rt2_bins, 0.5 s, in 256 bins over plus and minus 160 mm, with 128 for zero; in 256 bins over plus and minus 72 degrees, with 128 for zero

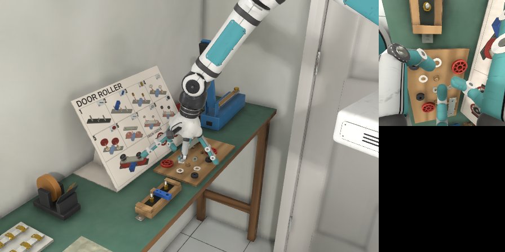R 591 308 75, 18 11 -98, 81 -58 9, 34, tips 0 -29 133, 112 -37 130, 14 18 132, -13 19 132, -112 -37 130. Camera -153 959 665, 65 -61 -44, -68 -73 1

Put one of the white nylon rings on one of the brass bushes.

0 132 121 119 118 144 160 200 128 130 128 128 128 128 128 128 128 128 128 128 128 128 128
